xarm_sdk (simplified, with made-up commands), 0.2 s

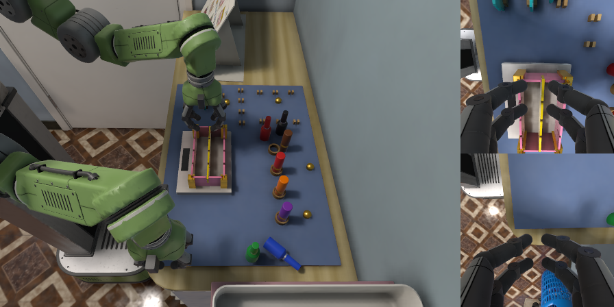R 423 -322 998, 0 0 -100, 100 1 0, 11, tips 18 -14 147, 18 13 146, -18 14 146, -18 -14 146. L 482 29 989, 1 1 -100, 100 0 1, 26, tips 19 21 147, 18 -21 146, -18 -21 146, -18 21 147. Base. Camera 531 -461 1570, 2 55 -83, 100 -1 2
right.set_servo_cartesian([422.6, -321.8, 997.9, -179.8, -0.1, 90.3])
right.set_gripper_position(75)
right.move_thumb(18.4, -13.6, 146.5)
right.move_index(18.4, 13.4, 146.1)
right.move_middle(-18.4, 13.6, 146.2)
right.move_ring(-18.4, -13.6, 146.2)
left.set_servo_cartesian([481.5, 29.1, 988.9, 179.2, -0.3, 89.9])
left.set_gripper_position(177)
left.move_thumb(18.7, 21.0, 146.6)
left.move_index(18.4, -21.2, 146.2)
left.move_middle(-18.4, -21.2, 146.3)
left.move_ring(-18.4, 21.2, 146.8)
base.move(0.0, 0.0, 0.0)

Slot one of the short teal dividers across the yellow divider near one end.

right.set_servo_cartesian([422.5, -321.5, 998.2, -179.8, 0.0, 90.3])
right.set_gripper_position(76)
right.move_thumb(18.4, -13.8, 146.6)
right.move_index(18.4, 12.7, 146.0)
right.move_middle(-18.4, 13.7, 146.2)
right.move_ring(-18.4, -13.7, 146.2)
left.set_servo_cartesian([464.7, 74.0, 988.7, 179.4, -0.5, 89.9])
left.set_gripper_position(178)
left.move_thumb(18.8, 21.2, 146.6)
left.move_index(18.4, -21.4, 146.1)
left.move_middle(-18.4, -21.4, 146.2)
left.move_ring(-18.4, 21.4, 146.8)
base.move(0.1, -0.1, 0.0)
